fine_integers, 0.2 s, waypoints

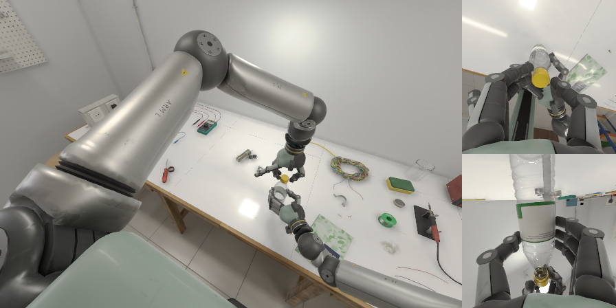R 591 69 116, 74 63 -22, -65 76 0, 49, tips 0 -35 144, 23 31 146, 0 31 146, -23 30 146. L 593 73 219, 0 0 -100, 26 -97 0, 30, tips 0 29 145, 23 -17 147, 0 -19 147, -23 -102 129. Camera 126 40 768, 61 35 -71, 49 -87 0
59132,6920,11595,-6266,17095,5006,4853,0,-3515,14428,2303,3144,14610,0,3108,14579,-2303,3022,14626,59326,7341,21919,-31122,-4108,-79,3026,0,2877,14502,2303,-1748,14659,0,-1919,14682,-2303,-10239,12899

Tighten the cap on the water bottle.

59074,6804,11239,-6282,17165,5020,3472,0,-299,13422,2303,1365,14138,0,1129,13994,-2303,1535,14304,59352,7295,21911,-31130,-4100,-76,3168,0,2894,14524,2303,-968,14664,0,-2099,14666,-2303,-10248,12888
